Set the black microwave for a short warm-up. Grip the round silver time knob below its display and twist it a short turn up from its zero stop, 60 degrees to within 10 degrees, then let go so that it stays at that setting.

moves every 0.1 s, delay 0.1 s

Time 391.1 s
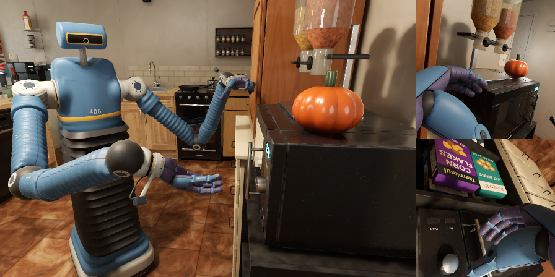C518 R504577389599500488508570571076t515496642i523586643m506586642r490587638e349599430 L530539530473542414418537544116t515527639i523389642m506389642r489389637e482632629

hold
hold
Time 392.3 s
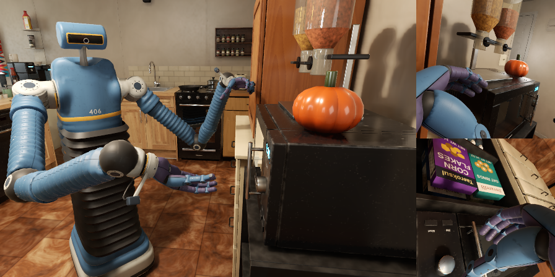C518 R501577389599500489508570571074t515497642i523586643m506586642r490587638e346601430 L530539529473542414418537544116t515527639i523389642m506389642r489389637e482632629

hold
hold
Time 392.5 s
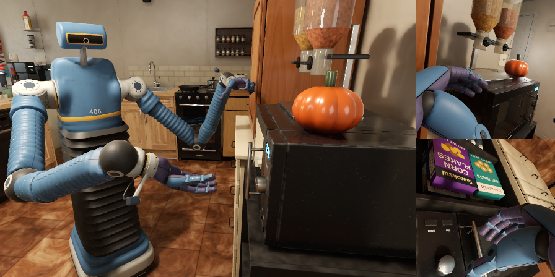C518 R501577389599500489508570571074t515497642i523586643m506586642r490587638e346601430 L530539529473542414418537544116t515527639i523389642m506389642r489389637e482632629

hold
hold
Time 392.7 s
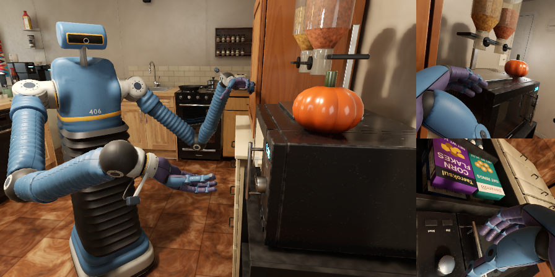C518 R501577389599500489508570571074t515497642i523586643m506586642r490587638e346601430 L530539529473542414418537544116t515527639i523389642m506389642r489389637e482632629

done
